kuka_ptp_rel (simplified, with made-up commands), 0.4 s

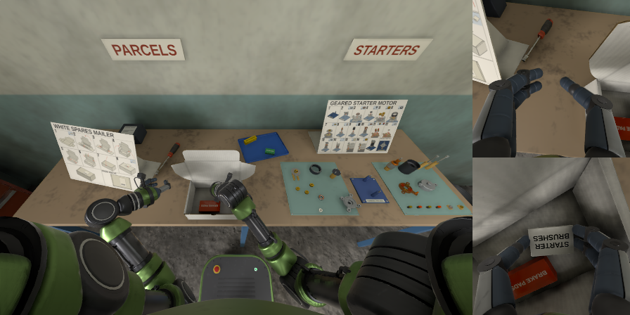R joints -43 -2 122 3 -77 151, 417 49 883, 26 -12 -96, -41 -91 0, 64, tips 0 -41 145, 12 40 146, -12 40 146. L joints 44 -15 140 65 -106 58, 431 329 985, 78 4 -63, 3 -100 -2, 27, tips 0 23 145, 12 -21 146, -12 -22 146. Torso joints 592. Base. Head 0 53. Camera 106 1 1590, 61 0 -80, 0 -100 0

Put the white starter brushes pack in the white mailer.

R: PTP_REL {A1 0.07, A2 -0.31, A3 -0.53, A4 0.07, A5 0.85, A6 -0.11}
R: GRIP(63.7)
R: SET_thumb({thumb_x 0.0, thumb_y -11.8, thumb_z 1.0})
R: SET_index({index_x 0.0, index_y 11.0, index_z 1.0})
R: SET_middle({middle_x 0.0, middle_y 12.0, middle_z 1.0})
